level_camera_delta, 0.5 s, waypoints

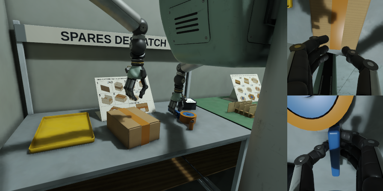R 246 387 1049, -1 100 1, -90 0 -44, 20, tips 0 -20 145, 23 18 146, 0 18 146, -23 17 147. L -27 195 741, 0 100 1, 82 -1 57, 28, tips 0 24 145, 23 -22 147, 0 -22 147, -23 -22 147. Base. Camera 1247, 1 25 97, 100 -3 0

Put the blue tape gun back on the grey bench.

R500500500500500500518t500491499i500510500m500508500r500509500 L500500500500500500501t500500500i500499500m500499500r500499500 B500500500
